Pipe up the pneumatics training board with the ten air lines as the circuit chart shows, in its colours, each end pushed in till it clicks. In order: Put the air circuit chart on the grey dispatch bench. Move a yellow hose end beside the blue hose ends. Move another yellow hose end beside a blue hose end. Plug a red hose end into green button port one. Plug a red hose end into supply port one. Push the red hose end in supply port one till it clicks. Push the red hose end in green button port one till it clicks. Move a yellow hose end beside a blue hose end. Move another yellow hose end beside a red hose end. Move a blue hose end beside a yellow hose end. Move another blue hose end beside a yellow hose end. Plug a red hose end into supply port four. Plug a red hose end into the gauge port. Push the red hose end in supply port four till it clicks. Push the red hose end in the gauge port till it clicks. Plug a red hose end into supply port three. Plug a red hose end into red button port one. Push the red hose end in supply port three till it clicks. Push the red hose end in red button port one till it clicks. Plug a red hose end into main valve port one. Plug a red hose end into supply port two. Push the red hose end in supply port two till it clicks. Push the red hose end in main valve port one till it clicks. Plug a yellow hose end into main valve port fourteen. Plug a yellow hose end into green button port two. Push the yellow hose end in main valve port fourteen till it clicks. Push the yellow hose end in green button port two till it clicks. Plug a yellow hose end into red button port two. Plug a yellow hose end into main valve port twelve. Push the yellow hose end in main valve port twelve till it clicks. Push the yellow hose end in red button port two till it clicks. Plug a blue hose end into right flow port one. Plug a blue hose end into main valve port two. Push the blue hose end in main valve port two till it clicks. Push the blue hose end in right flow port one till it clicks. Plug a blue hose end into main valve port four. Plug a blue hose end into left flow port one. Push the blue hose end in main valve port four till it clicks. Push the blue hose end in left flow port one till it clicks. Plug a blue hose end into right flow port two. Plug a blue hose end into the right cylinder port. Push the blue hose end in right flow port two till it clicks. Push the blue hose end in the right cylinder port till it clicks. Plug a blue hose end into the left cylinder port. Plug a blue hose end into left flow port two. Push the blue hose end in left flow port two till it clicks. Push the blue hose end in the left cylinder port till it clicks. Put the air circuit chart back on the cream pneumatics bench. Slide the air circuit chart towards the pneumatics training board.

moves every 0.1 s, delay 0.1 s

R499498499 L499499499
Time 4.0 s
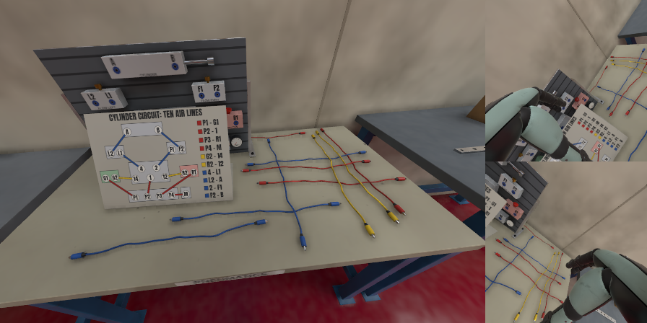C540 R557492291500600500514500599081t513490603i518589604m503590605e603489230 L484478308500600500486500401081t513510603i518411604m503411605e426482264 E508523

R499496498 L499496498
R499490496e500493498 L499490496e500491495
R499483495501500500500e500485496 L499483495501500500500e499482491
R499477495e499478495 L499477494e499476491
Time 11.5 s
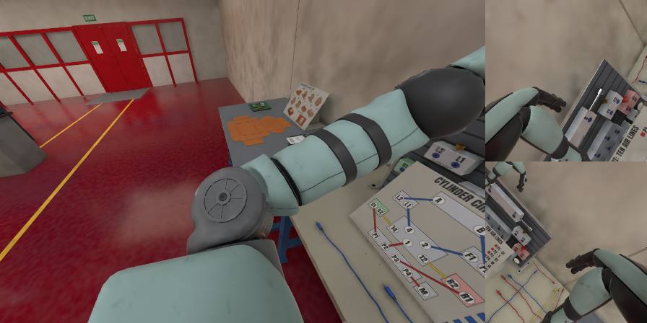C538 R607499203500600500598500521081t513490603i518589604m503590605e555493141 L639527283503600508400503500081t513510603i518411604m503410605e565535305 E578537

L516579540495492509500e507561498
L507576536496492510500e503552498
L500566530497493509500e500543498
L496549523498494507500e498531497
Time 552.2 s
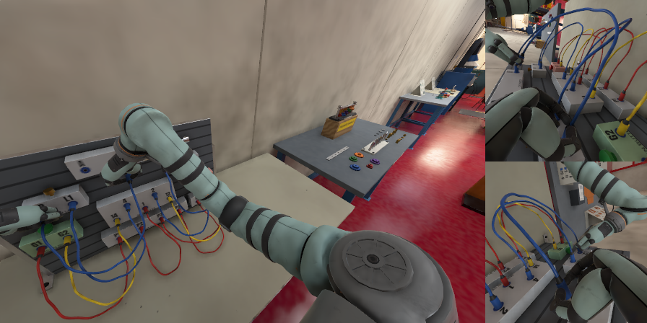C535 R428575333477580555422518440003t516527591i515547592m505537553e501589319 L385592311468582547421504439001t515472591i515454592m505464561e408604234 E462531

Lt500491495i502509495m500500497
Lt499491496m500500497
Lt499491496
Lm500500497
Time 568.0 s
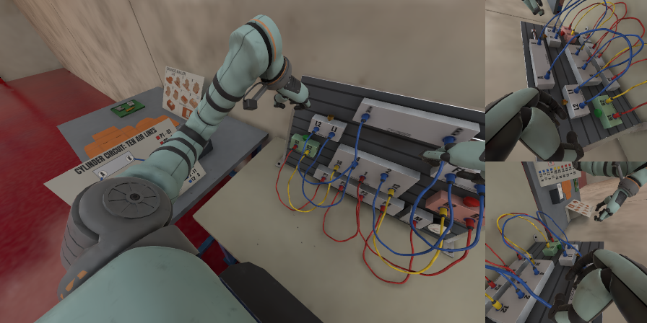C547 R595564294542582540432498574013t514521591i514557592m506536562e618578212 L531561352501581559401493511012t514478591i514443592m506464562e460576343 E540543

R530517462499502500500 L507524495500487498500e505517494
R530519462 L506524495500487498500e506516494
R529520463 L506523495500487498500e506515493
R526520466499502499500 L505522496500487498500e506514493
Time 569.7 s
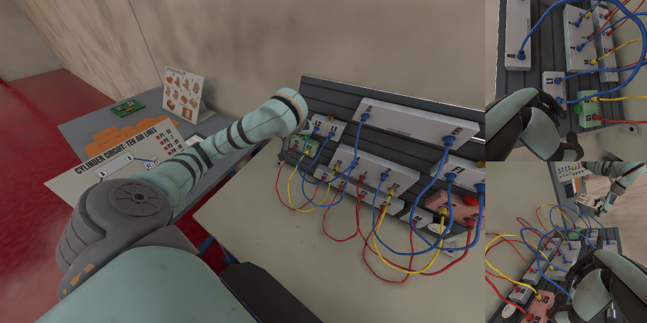C547 R618580266543582537436499576013t514521591i514557592m506536562e611593182 L535581349485582556403500474012t514478591i514443592m506464562e464587338 E540543

hold
hold
B497502503
B488507514
B476513528
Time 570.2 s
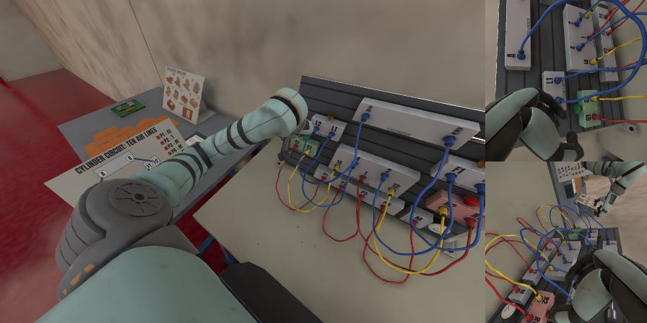C547 R618580266543582537435499576013t514521591i514557592m506536562e609592182 L535581349484582556403499474012t514478591i514443592m506464562e460587337 E540543

B465518540
L491496497 B455522549
B449525556
B448526558
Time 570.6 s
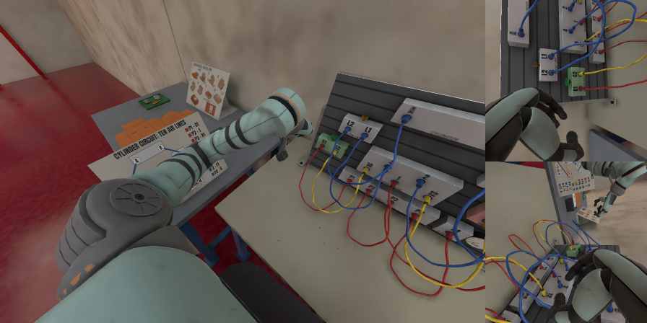C547 R617579265543582537435500576013t514521591i514557592m506536562e609592182 L534580349485582556404500474012t514478591i514443592m506464562e457587335 E540543

B450525556
B455522551
B463518541
B475513528
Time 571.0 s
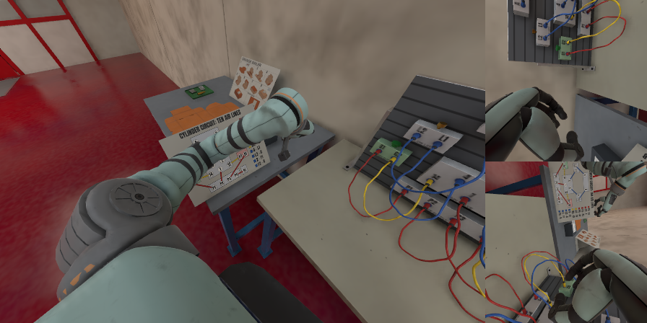C547 R619579266544582537436500576013t514521591i514557592m506536562e612592183 L536580350485582556403500474012t514478591i514443592m506464562e462587337 E540543

B487507514
hold
hold
hold
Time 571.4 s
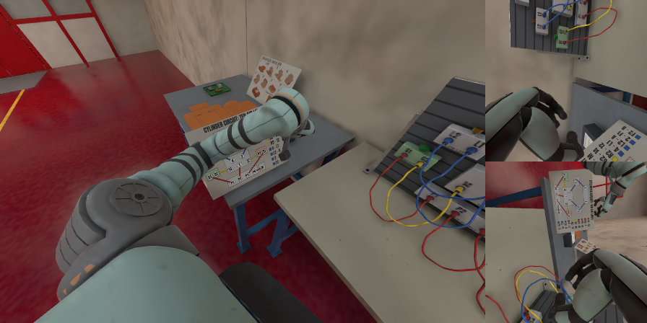C547 R619580266544582537436500576013t514521591i514557592m506536562e612593182 L536580350485582556403500474012t514478591i514443592m506464562e465587338 E540543

hold
hold
hold
hold
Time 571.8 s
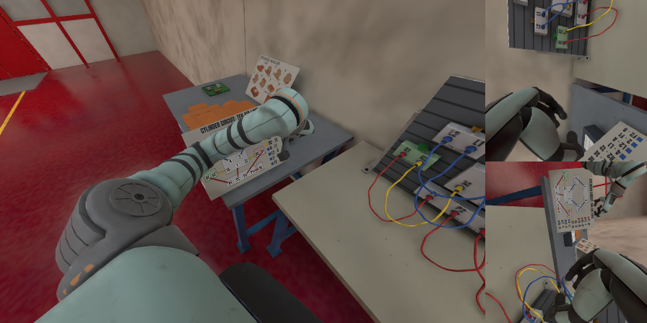C547 R618580266543582537435499576013t514521591i514557592m506536562e611592182 L535580349485582556403500474012t514478591i514443592m506464562e463587338 E540543

hold
hold
Lt500501502i500498503m500500502
Lt501507508i499490509m499498513
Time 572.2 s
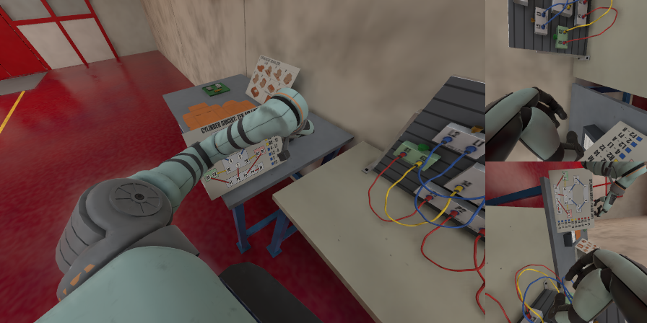C547 R618580266543582537435499576013t514521591i514557592m506536562e611592182 L536581349485582556403500474013t514478591i514443592m506464562e464587338 E540543

Lt501519514i501478513m498485532
Lt500526511i502476509m498458539
Lt499525504i504481503m499451528
Lt498516499m500465511
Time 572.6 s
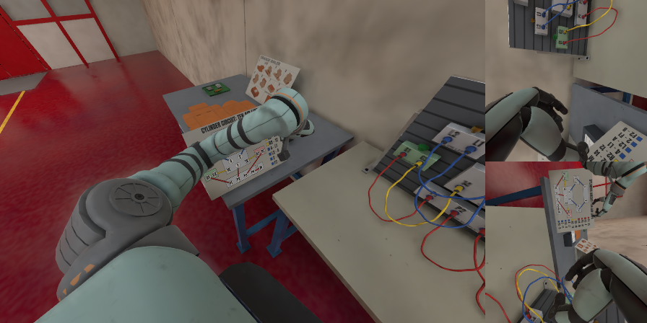C547 R618580266543582537436499576013t514521591i514557592m506536562e611592182 L536580349485582556403500474057t515499605i515419605m503440601e464587338 E540543

Li502494499m500481501
Lm500492500
hold
L497498500500499500500t500490502i500509502m500506500
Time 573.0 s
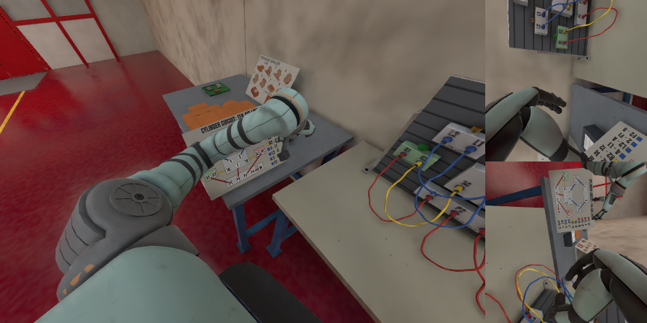C547 R618580266543582537435499576013t514521591i514557592m506536562e611592182 L536580349485582556403500474081t513510603i518411604m503412605e464587338 E540543

L495498503499496499500t500484502i500515502m500511500
L492498508497491499500t500484501i500515501m500511500
L487497513495486499500t500488500i500510500m500511500
L483496517494481498500t500499500i500499500m500502500
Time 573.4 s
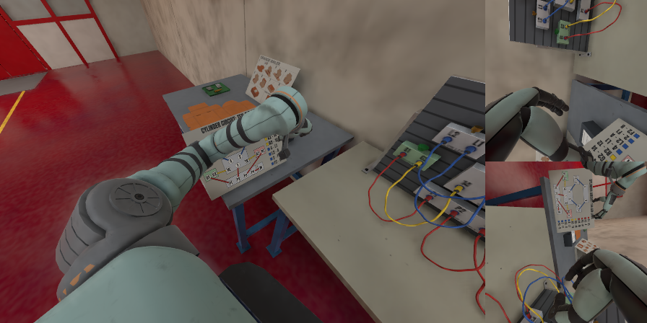C547 R618580266543582537435499576013t514521591i514557592m506536562e611592182 L534580351482583553406500467063t513497605i518424606m503421605e463586338 E540543

L480497520493478497500t500487499i500508499m500507499e484474512
L478497522493477497500t500498500i500503500m500503500e478462514
L477496523492476497500i500502500m500505500e480463511
L477496523492476497500i500499500e481465508
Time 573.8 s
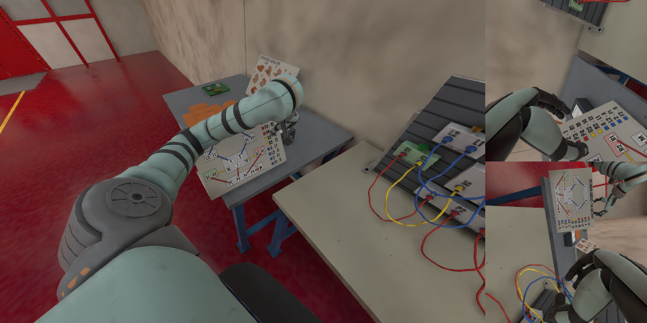C547 R618580266543582537435499576013t514521591i514557592m506536562e611592182 L525580359470588536421498439046t513488605i517431605m503428605e456575343 E540543

L477496523493476496500e482470505
L477495523494476495500
L477496522495476494500
L477497522496476493500
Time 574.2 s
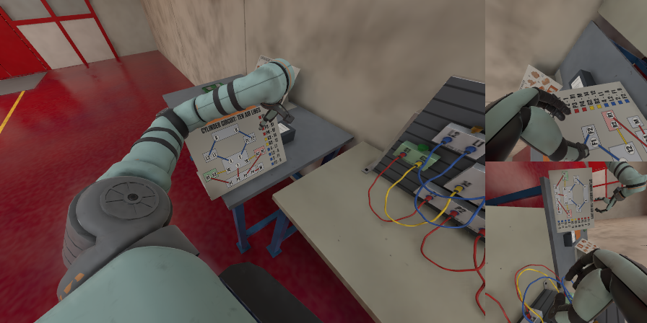C547 R618580266543582537435499576013t514521591i514557592m506536562e611593182 L515579370467593514448494415048t513491605i517430605m503430605e448562346 E540543

L477496522496476493500
L476496522496476494500
L476497522496476493500e492494499
L477497522497476492500
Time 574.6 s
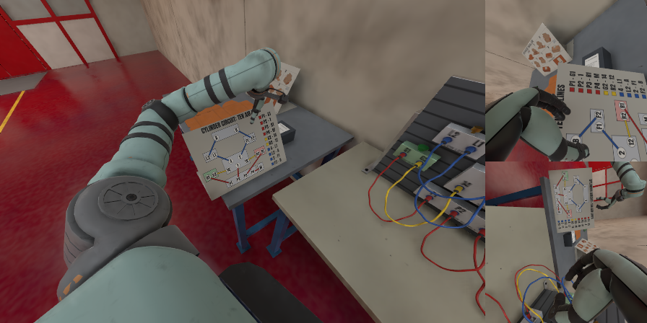C547 R618580266543582537435499576013t514521591i514557592m506536562e612593182 L505578380476597494486490401048t513491605i517430605m503430605e441555345 E540543

L476497521499476493500
L476496521500477493500
L476497521500477492500
L476497520500477492500
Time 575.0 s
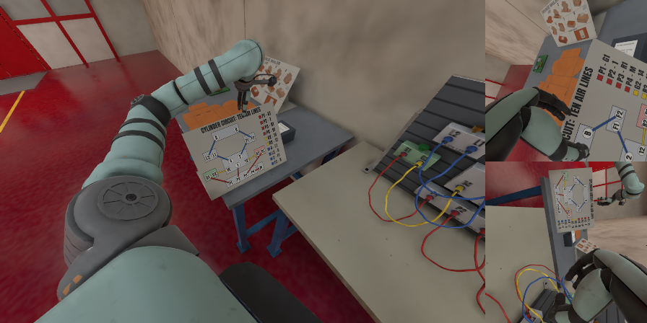C547 R618579266543582537435499576013t514521591i514557592m506536562e612592182 L495577390492599485521487403048t513491605i517430605m503430605e437552344 E540543

L478497518501478493500
L482497515501482494500e499500500
L488498509500487496500
L493498505500492498500
